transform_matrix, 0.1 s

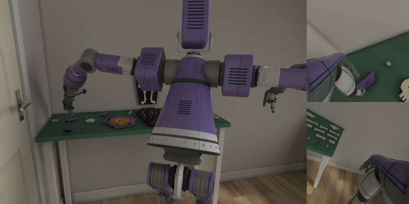R 360 -406 161, 0 0 -100, 98 17 0, 72, tips 15 -12 123, 15 106 124, 6 44 74, -10 40 66. L 199 785 55, 1 0 -100, -59 -81 0, 16, tips 15 -25 125, 15 -68 125, 6 -44 74, -10 -40 66. Base. Camera -877 -96 469, 93 27 -25, 29 -96 1
right matrix: -0.175 0.985 0.002 0.360 0.985 0.175 -0.001 -0.406 -0.001 0.001 -1.000 0.161; gripper: 0.072; thumb: 0.015 -0.012 0.123; index: 0.015 0.106 0.124; middle: 0.006 0.044 0.074; ring: -0.010 0.040 0.066
left matrix: 0.808 -0.589 0.007 0.199 -0.589 -0.808 -0.003 0.785 0.007 -0.001 -1.000 0.055; gripper: 0.016; thumb: 0.015 -0.025 0.125; index: 0.015 -0.068 0.125; middle: 0.006 -0.044 0.074; ring: -0.010 -0.040 0.066
base: 0.000 0.000 0.000

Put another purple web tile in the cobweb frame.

right middle: 0.006 0.043 0.075
left matrix: 0.874 -0.486 0.001 0.196 -0.486 -0.874 0.004 0.798 -0.001 -0.004 -1.000 0.047; index: 0.015 -0.069 0.125; middle: 0.007 -0.044 0.075; ring: -0.010 -0.040 0.067
